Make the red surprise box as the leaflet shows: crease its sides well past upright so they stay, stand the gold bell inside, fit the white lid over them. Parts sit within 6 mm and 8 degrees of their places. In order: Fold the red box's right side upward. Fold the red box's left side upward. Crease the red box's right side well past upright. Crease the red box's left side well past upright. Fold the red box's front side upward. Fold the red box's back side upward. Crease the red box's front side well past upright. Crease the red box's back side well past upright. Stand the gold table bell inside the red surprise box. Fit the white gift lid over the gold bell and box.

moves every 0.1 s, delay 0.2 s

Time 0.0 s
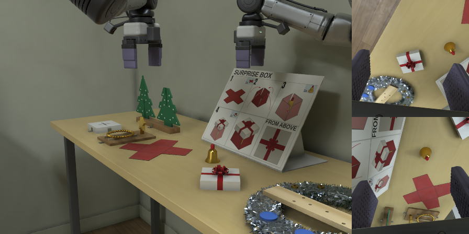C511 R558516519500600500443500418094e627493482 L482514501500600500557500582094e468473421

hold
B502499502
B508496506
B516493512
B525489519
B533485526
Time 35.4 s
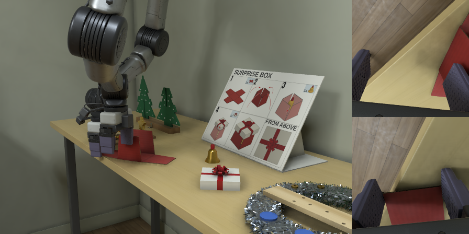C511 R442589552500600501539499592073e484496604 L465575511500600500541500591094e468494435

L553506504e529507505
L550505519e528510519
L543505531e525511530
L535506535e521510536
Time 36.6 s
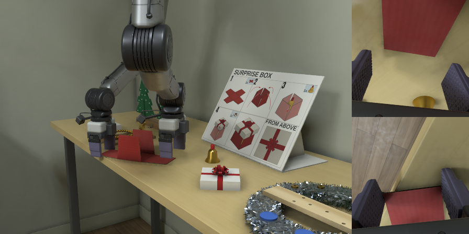C511 R442589551500600501539499592073e484496604 L501582525500600500541500591090e488500452

L496519500500501500500
L498513500
L500507500
L500504500
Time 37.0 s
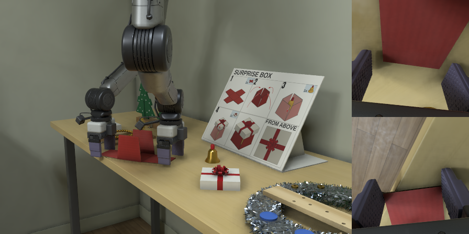C511 R442589551500600501539499592073e484496604 L500588525500600500542500591090e488501456

hold
L500503499500500500480
hold
hold
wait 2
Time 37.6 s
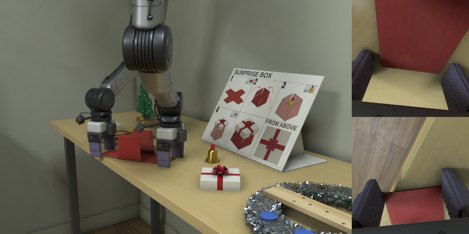C511 R442589551500600501539499592073e484496604 L500589525500600500542500591090e488501456

hold
hold
hold
R501501500500500501500 L500502499499500499500
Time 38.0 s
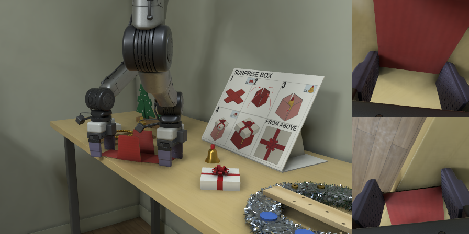C511 R442589551500600501539499592073e484496604 L500589525500600500542500591074e488501456

R502498500502502506500 L500498499498500495500
R503493499504503510500 L499493499495500490500
R504487498504502511500 L498487501495500489500
R504483498503501508500 L495483503496499492500e488499500
R508482496500500501500 L491482504500500499500
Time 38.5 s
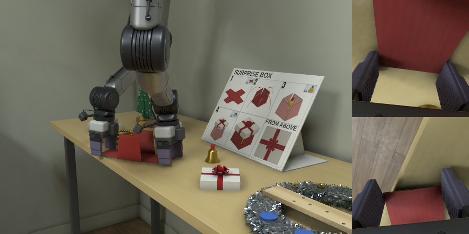C511 R442586551488599506541500591073e488497605 L500587525512599494542500591074e486501457

R511483495497500494500 L488482505504500506500
R514484494495500489500 L487483505505500511500
R514487494494500488500 L486486506505500512500
R506498498496500492500 L495498502504500508500
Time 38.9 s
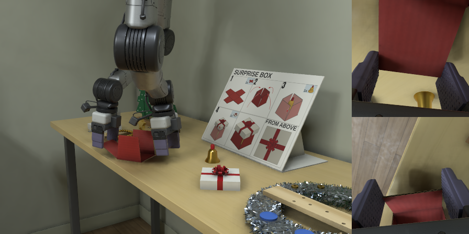C511 R445579550493600504542499591074e489496609 L497579526507600497542500591074e483500454

R495509502498500497500 L505509497
R492514504 L509514495
R493514503499500500512 L507514496
R496510502 L504510498
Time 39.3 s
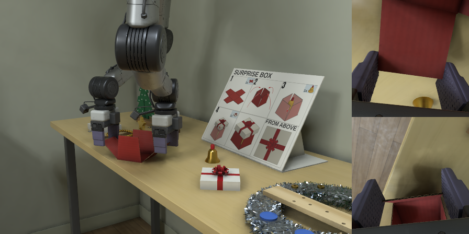C511 R445581550500600500542500591073e487495608 L497581526500600500542500591074e485500452

R498506501 L502506499
R499503501
hold
hold
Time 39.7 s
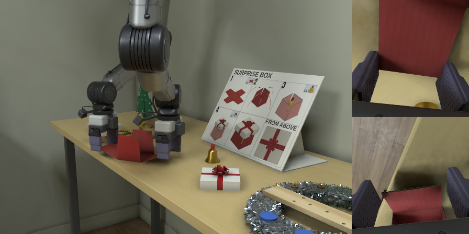C511 R444584551500600500542500591085e486496607 L498584525500600500542500591074e486501453

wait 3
R491497503500504500508 L500501500
R483495507500510500500
R476494510500522500500e500501495
R477496511500534500500
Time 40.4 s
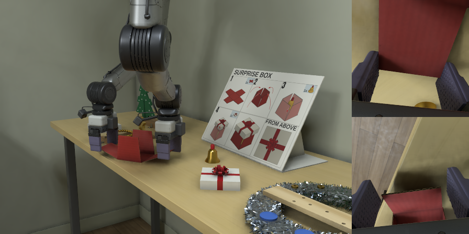C511 R441583552500600500545500589085e485495607 L499584525500600500542500591074e486501453

R480499509500544500500
R483502508501552500500
R487504505501556500500
R492505503500557500500
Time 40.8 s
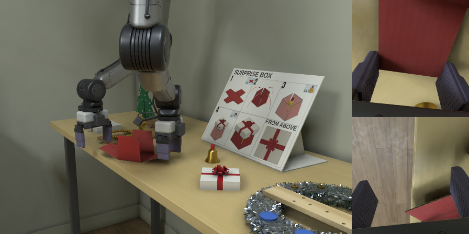C511 R432582556500600500584500554094e488497602 L498584525500600500542500591074e486500454

R496506502500556501500
R500507501501552500500
R504505498501533500500
R506500497
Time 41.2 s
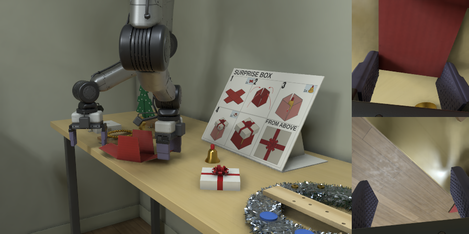C511 R429584558500600500597500477094e493500591 L498584525500600500542500591074e486500454

R507491497500502501500
R510483496500500500500
R515480493e521500502
R519481491
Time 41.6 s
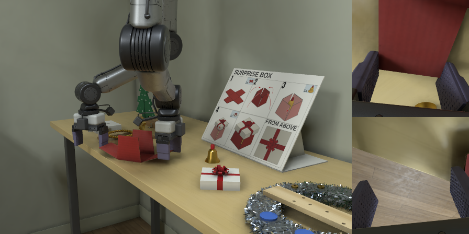C511 R432583556500600500590500457093e498500590 L498584525500600500542500591074e487500453

R524484489
R528489487
R532495485
R531500485
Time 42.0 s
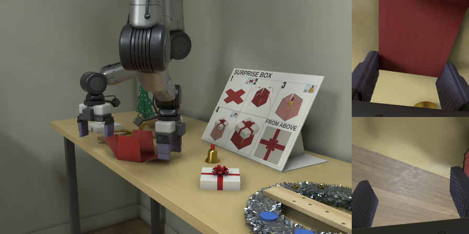C511 R439575553500600500590500457093e507500590 L498584525500600500542499591074e486500453

R527508487
R523516490
R518523492
R514523493
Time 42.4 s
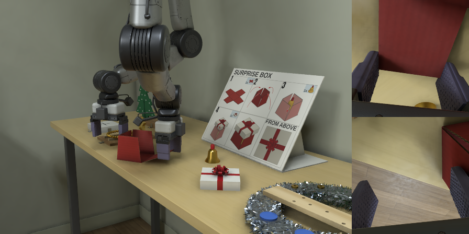C511 R451575547500600500590500457093e515499589 L498584525500600500542500591074e486500453

R510522495
R507521497 L500500500500500500516
R503513499
hold
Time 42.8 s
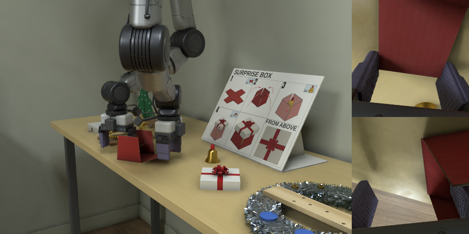C511 R457585544500600500590500457094e515499585 L498584525500600500542500591074e486500453

R500501501
hold
hold
L502499499500500500504
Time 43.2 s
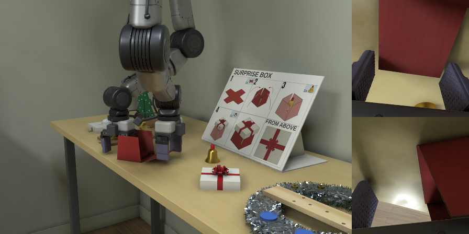C511 R457587544500600500590500457094e514499585 L498584525500600500542500591090e486500453

L509497495500497500500
L517495490499491500500e512499490
L523495488500479500500e522499487
L523496490500467500500e532498487
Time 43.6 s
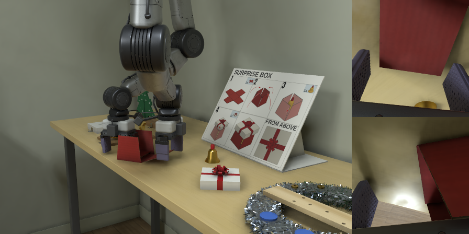C511 R457587544501600500590499457094e514499585 L501583524500600500539500592094e489500451

L522499490500456500500e540496489
L518501493500449500500e543494494
L513504494500444500500e543493498
L509505496500443500500e540493502
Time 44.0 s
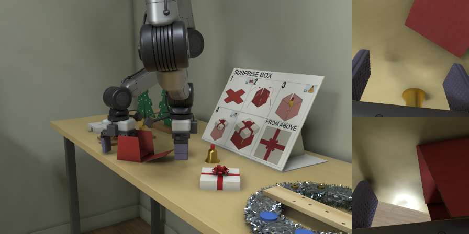C511 R457587544501600500590499457094e514499585 L510582520500600500489500599094e504499447

L504506498500443501500e536492507
L501506500500448501500e531493510
L500504500500467500500
L500501500500487500500
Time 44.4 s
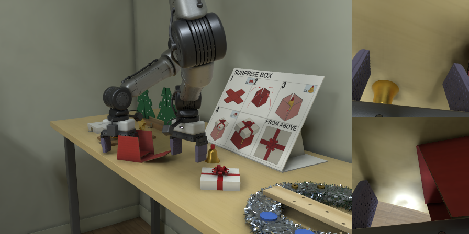C511 R457587544501600500590499457093e514499585 L513584518500600500420500560094e519496449

hold
L500500501
hold
hold
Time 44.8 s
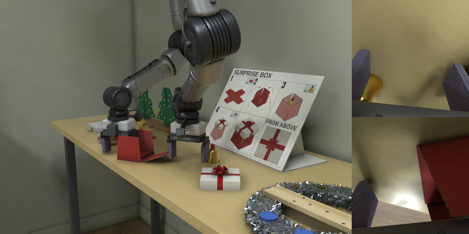C511 R457587544501600500590499457093e514499585 L513585518500600500409500542094e521495449

hold
L500500501
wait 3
R497492502
R493483503
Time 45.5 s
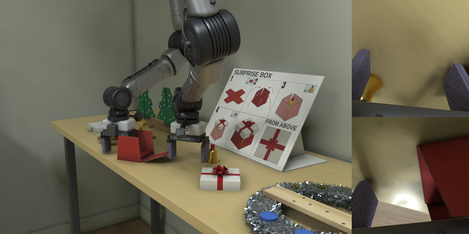C511 R457587544501600500590499457093e514499585 L512585518500600500410500543094e521495450

R488481506
R484485507
R478494510
R476505511500501500500
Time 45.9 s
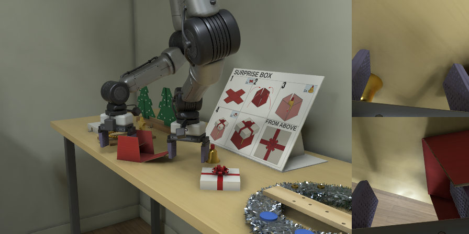C511 R454581546500600500590500457093e514499588 L513585518500600500410500543094e521495450

R485519507 L496499500
R498526501 L493496501500501500500
R504520498 L491489503
L489483505
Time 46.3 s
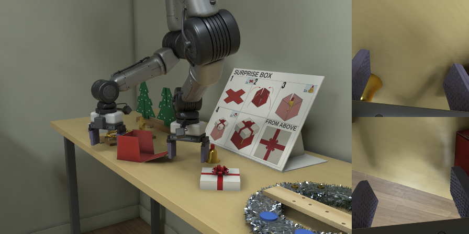C511 R447585550500600500590500457093e507500587 L511585518500600500410500543094e521495449

L485481507
L482482508
L477485511e489504505
L472489513e484506508
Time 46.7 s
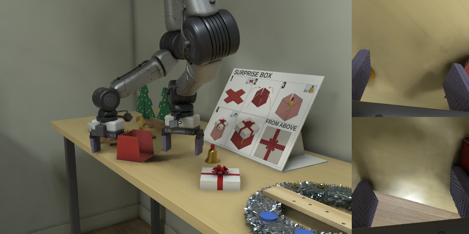C511 R447589549500600500590500457093e507500586 L507578520500600500410500543093e520495448

L468495514e482507513
L471499514e482506515
L474508512e482506516
L477516511e482505517
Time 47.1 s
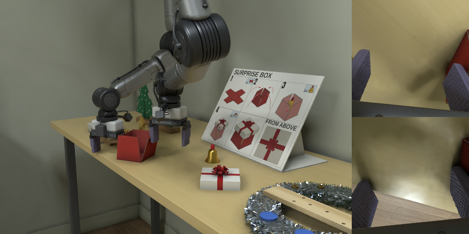C511 R447589549500600500590500457093e507500586 L496574526500600500410500543094e514498453

L483521508
L486522507
L490523504
L493522502
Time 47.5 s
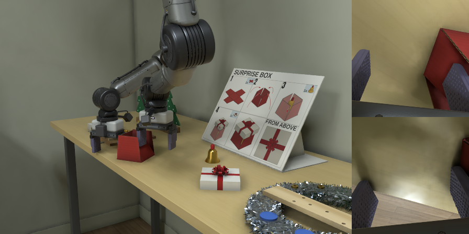C511 R447589549500600500590500457093e507500586 L487580530500600500410500543094e507499460

L497514501
hold
hold
hold
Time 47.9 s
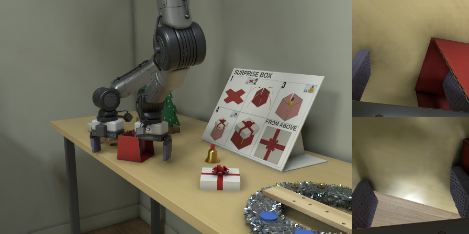C511 R447589549500600500590500457093e507500586 L484587531500600500410500543094e505500464

hold
hold
hold
hold
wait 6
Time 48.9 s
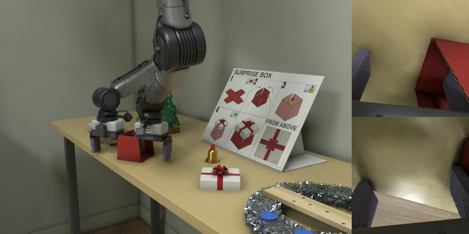C511 R447589549500600500590500457093e507500586 L484587531500600500410500543094e505500463

hold
L503492498
L507483497
L512480494e510499485
R499498500 L516484493e511498485
R496489502 L521491490e513497486
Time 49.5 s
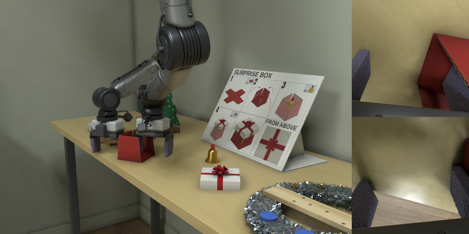C511 R448589549500600500590500457093e507500586 L487582530500600500410500543094e508499460

R494479503500500500464 L525496488500500500470
R496471503 L525496482
R499465500 L525493476500502500500
R505453498500498500500 L530490465499514500500
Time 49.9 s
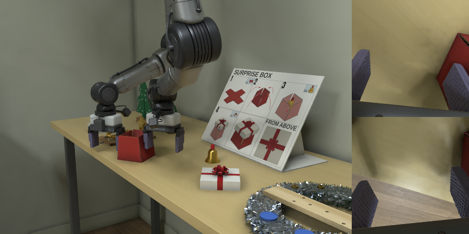C511 R446581550500600500590500457089e509500589 L496579525500600500410500543094e514498453

R510442497500495500500e521496512 L537488457499528500500e503490451
R519439495500489500500 L540487452500537500500e495488446
R528443492500483500500 L541488451500541500500e492486449
R541454489500479500500 L541489452500543500500e491484454
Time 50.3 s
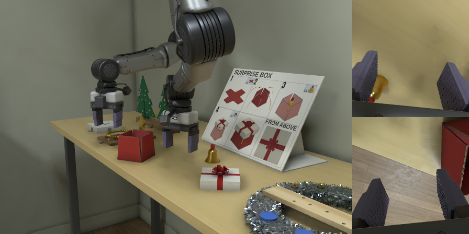C511 R450559549500600500593500464058e516498594 L511574508500600500429500571068e516493434

R552467487500478500500 L541491453500543499500e490484460
R560484484500479499500 L538494455500540499500e490485466
R563498483500479499500 L535497460500536500500e492488474
R564510484500479500500 L527503470500528500500
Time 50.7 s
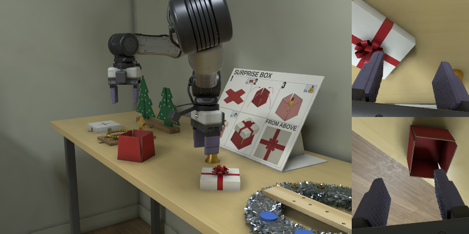C511 R469544543500600500600500493057e527493602 L527570488500600500483500599064e512487417

R563517485500479500500 L518508479499521500500
R560524486500479500500 L508508490500511500500
R558528485500479500500
R557531485500479499500
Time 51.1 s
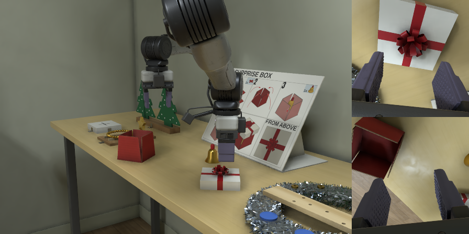C511 R495550537500600500597500523057e536489606 L535572478500600500515500599064e510485412

R555532486500479499500
R550533488500480500500
R544531489500483500500
R534525491499487500500
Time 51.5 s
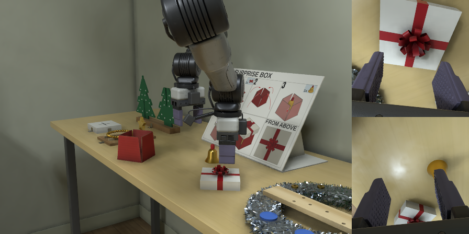C511 R518564530500600501586500551057e540488603 L535572478500600500515500599064e510485412

R524518493499490500500
R513510497500494499500
hold
hold
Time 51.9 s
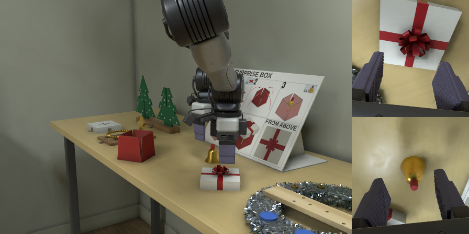C511 R529572527500600500577500564057e540489600 L536572478500600500515500599064e510485412

hold
R504513496
R507525491500501500477
R506526491
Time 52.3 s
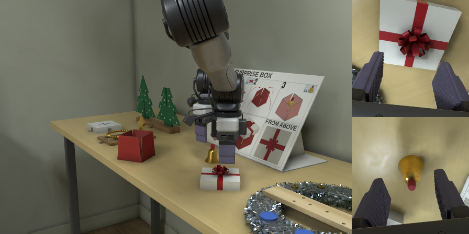C511 R530574527500600500577500564057e540489598 L535572478500600500515500599064e510485412

R503519496
R501510500
hold
hold
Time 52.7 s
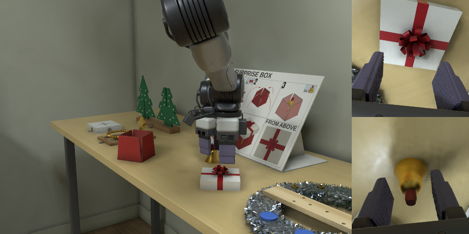C511 R531582525500600500578500563041e538491593 L535572478500600500515500599064e510485412

R500500500500500500489
hold
hold
hold
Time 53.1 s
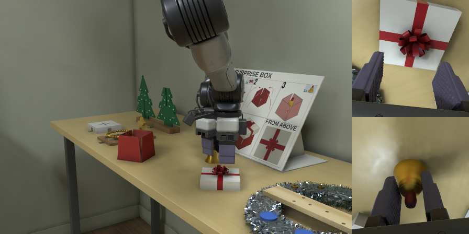C511 R531582524500600500578500563027e538491593 L535572478500600500515500599064e510485412

R499498500
R496488501500500500496
R489477502
R475469506
R461466508
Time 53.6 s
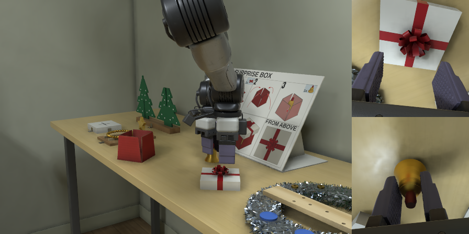C511 R530579525500600500578500563027e539490595 L535572478500600500515500599064e510485412

R451468510
R448473511
R446478511
R444481512
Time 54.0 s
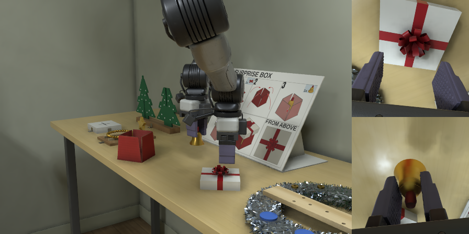C511 R514566528500600500578500563027e533491603 L535572478500600500515500599064e510485412

R443484511
R444487511
R446492511
R451497510
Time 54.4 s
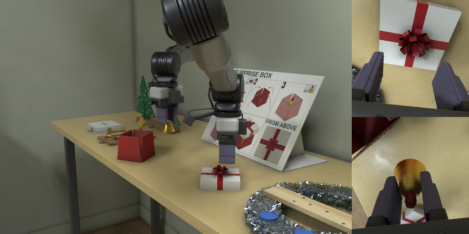C511 R491558533500600500578500563027e522494607 L535572478500600500515500599064e510485412

R463503508
R476508505
R489507503
R496503501
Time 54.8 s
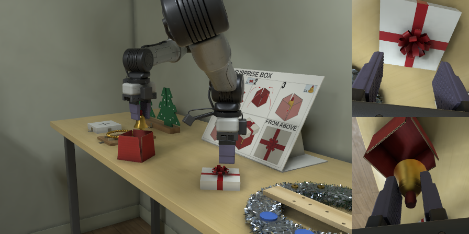C511 R473558537500600500578500563027e512496607 L535572478500600500515500599064e510485412

hold
hold
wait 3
R501500499
hold
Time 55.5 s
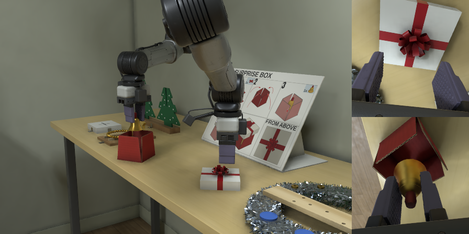C511 R471559538500600500578500563027e511496607 L535572478500600500515500599064e510485412

hold
hold
R500512501
R500526501
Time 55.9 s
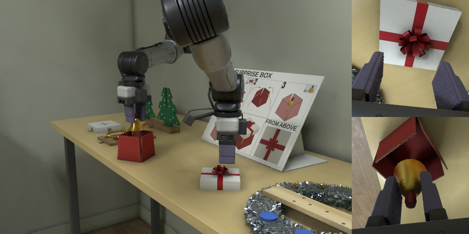C511 R471559538500600500578500563027e511496607 L535572478500600500515500599064e510485412

R500537500
R500540500 L499502500
R500537500 L493512501
R499529500 L487524503499500500482
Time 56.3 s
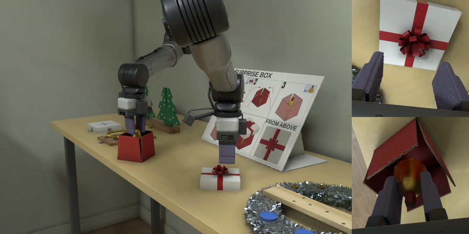C511 R471573538500600500578500563027e509497604 L535572478500600500515500599064e510485412

R499518500 L488525503
R500509501 L494519502e494507510
R501503500 L500510500
hold
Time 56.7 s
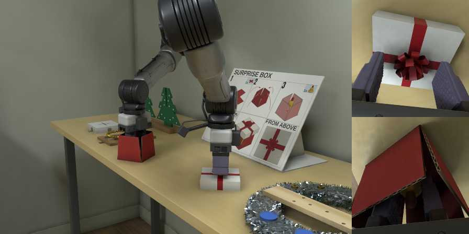C511 R471582538500600500578500563027e508498601 L531581479500600499514501599055e508488417

hold
R500500500500500500510 L500500500501500500488
R500500500500500500507
L500500499500500500500
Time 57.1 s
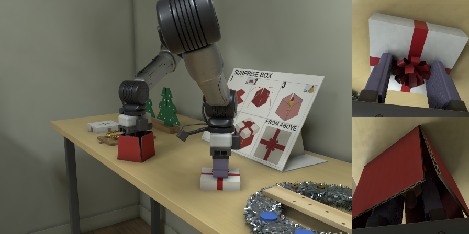C511 R471582538500600500578500563027e508498601 L532582479500600500515500599039e508488418

hold
L500500500
hold
hold
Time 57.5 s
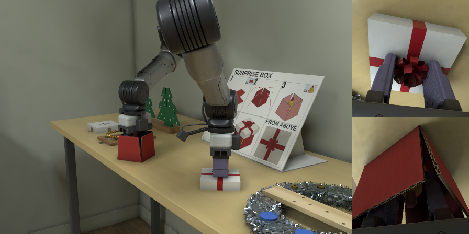C511 R471582538500600500578500563034e508498601 L532582479500600500515500599037e508488417

hold
R500487500 L495488505500501500500
R500474500 L488476511500503500500
R500462500 L476469523500505500500
R500458504 L465469533500506500500e480507507
R501462520 L458472541500506500500e476512516
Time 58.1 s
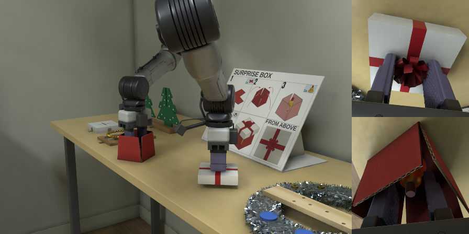C511 R471575538500600500578500563034e509497604 L528576482500600500517500598037e506488416

R501472540e510484539 L455476543500506500500e475514522
R503482556500499500500e511477549 L455480545500506500500e475515528
R503489562 L455483544500506500500e473514531
R503494565500500500500 L454486544500506500500e472514535
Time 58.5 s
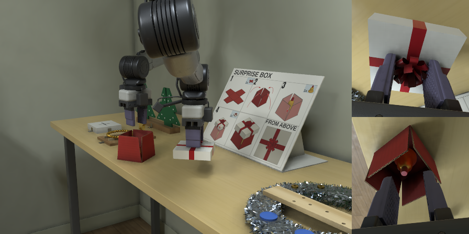C511 R472560548500600500578500563034e513491619 L511565499500600500526500597037e496493424

R503496565 L454488544500506500500e471512537
R504497565 L453490545500506500500e470510540
R503498564 L453492544500506500500e469507541
R502498557 L456495541500506500500e471504540
